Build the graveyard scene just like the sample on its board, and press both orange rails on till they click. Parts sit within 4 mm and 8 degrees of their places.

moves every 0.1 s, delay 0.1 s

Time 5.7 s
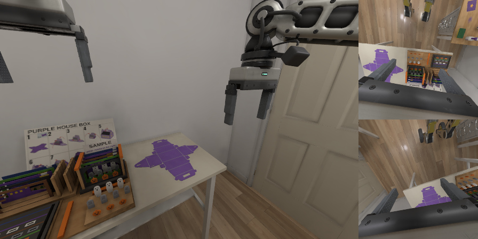C519 R545528325500600500407500464110e597493279 L439503309500600500407500463110e433478243 E478519

B567500499
B564500499
B561500500
B556500500
B551500500
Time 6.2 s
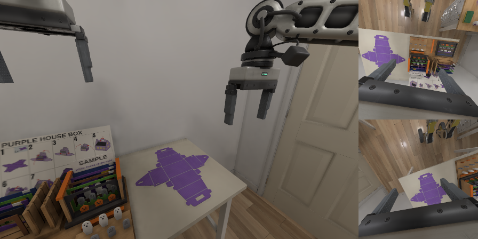C519 R545528325500600500407500464110e597493278 L439503309500600500407500463110e433478243 E478519

B544500500
B536500500
B528500500
B519500500
B510500500
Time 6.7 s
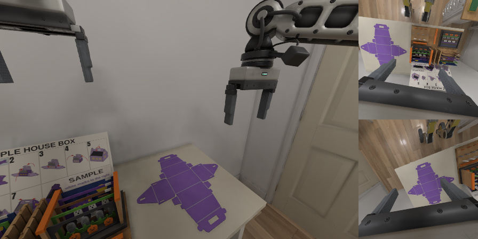C519 R545529325500600500407500464110e597493278 L439503309500600500407500463110e433478243 E478519

hold
hold
hold
hold
hold
